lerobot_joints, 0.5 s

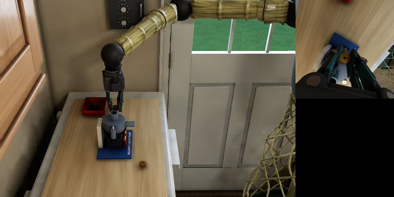R joints 82 45 89 82 -93 -82 -47, 860 -270 1012, 0 0 -100, -99 11 0, 23. Torso joints 804. Base. Camera 1139 868 1738, -30 -81 -51, -94 35 0
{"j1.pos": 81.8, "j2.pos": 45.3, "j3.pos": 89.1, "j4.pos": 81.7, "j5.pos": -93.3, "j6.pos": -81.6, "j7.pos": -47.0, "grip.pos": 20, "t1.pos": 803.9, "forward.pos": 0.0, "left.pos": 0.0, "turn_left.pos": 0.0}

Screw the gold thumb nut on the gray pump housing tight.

{"j1.pos": 81.4, "j2.pos": 45.4, "j3.pos": 89.7, "j4.pos": 81.6, "j5.pos": -93.6, "j6.pos": -81.8, "j7.pos": 11.0, "grip.pos": 16, "t1.pos": 803.0, "forward.pos": 0.0, "left.pos": 0.0, "turn_left.pos": 0.0}
